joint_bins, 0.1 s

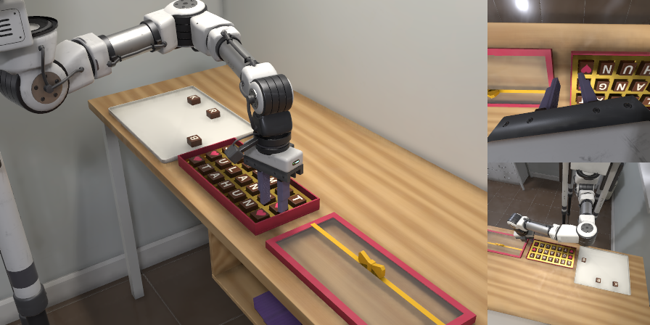R joints -14 96 95 113 -93 -82 67, 580 -308 69, 0 -1 -100, -26 97 -1, 35. Torso joints 602. Base. Camera 62 -1114 706, 43 76 -50, 86 -51 -4

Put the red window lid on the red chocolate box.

140 127 128 113 127 127 103 82 130 128 128 128
